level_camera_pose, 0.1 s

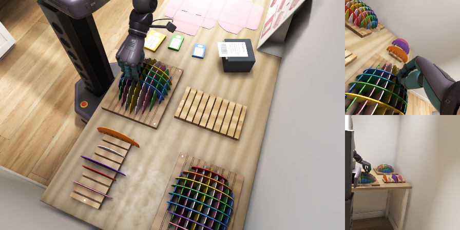R -113 639 466, -7 98 -17, -36 -18 -91, 0, tips 16 42 124, 24 51 125, 6 49 124, -10 42 60, -21 40 54. Base. Camera 754, 2 90 44, 100 -3 0
R472660366493598483464482409000t500500500i500500500m500500500r500500500l500500500 B500500500

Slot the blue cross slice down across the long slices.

R472660367493598483464482408000t501509496i498496498m499496498r500500498l500501498
